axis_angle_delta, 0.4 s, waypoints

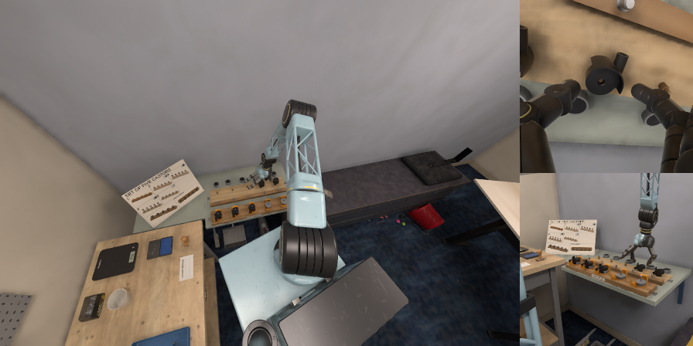R 695 -207 924, 11 13 -99, 0 99 13, 64, tips 0 -45 176, 30 119 162, 0 42 178, -30 125 157. Base. Camera 7 169 2048, 54 -28 -79, -46 -89 0

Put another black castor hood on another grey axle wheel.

position: 0.0 0.0 -1.8; rotation: -0.72 -0.70 -0.01 0.6; gripper: 4.8; thumb: 0.0 0.8 0.0; index: 0.0 0.6 -0.6; middle: 0.0 -0.8 0.0; ring: 0.0 0.0 0.0
base: 0.0 0.0 0.0
